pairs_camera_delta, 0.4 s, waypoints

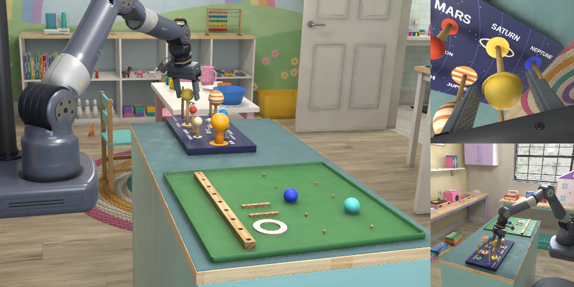R -95 -168 1918, 12 85 51, -86 -17 48, 63. Base. Camera 523, 3 -96 -29

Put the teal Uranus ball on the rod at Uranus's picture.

position x=+0 y=-13 z=-4 rotation rx=+0.1 ry=+0.0 rz=+0.0 | base forward=+0 left=+0 turn_left=+0.0
